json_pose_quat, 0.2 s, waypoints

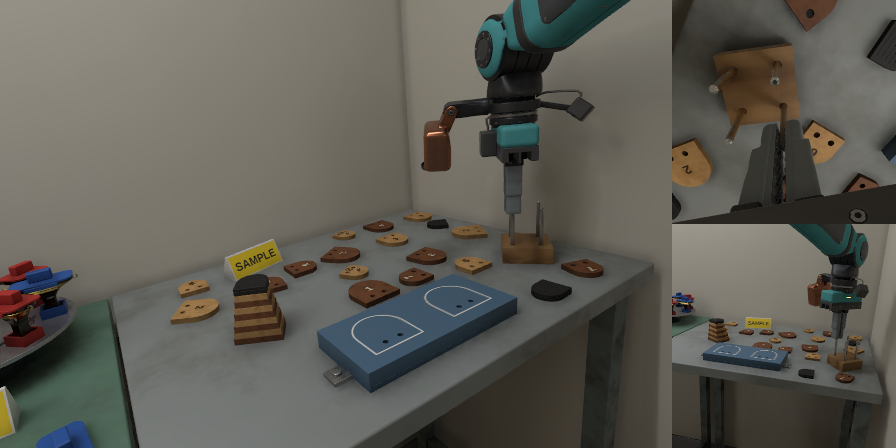R 664 18 91, 0 0 -100, -94 33 0, 4. Camera 93 328 263, 96 -7 -28, -10 -99 -11
{"arm": {"position": [0.664, 0.018, 0.091], "rotation": [0.001, 0.579, -0.815, -0.001], "gripper": 0.004}}

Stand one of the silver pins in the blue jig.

{"arm": {"position": [0.650, 0.027, 0.159], "rotation": [-0.003, 0.589, -0.808, -0.003], "gripper": 0.000}}
